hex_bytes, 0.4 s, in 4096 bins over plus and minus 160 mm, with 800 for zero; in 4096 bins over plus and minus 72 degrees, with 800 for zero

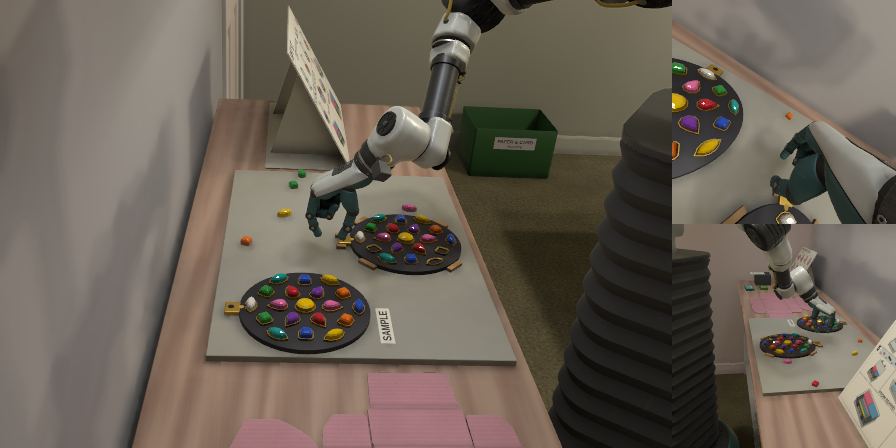R 31 652 1144, 0 100 0, -99 0 16, 15, tips 15 26 124, 15 68 125, 7 44 74, -10 40 66, -22 39 59. Base. Camera 1510, 3 49 87, 100 -6 0

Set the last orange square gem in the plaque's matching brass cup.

807CEA7F28037F88E1D70800800800800800800800800800800800800800800800800800800
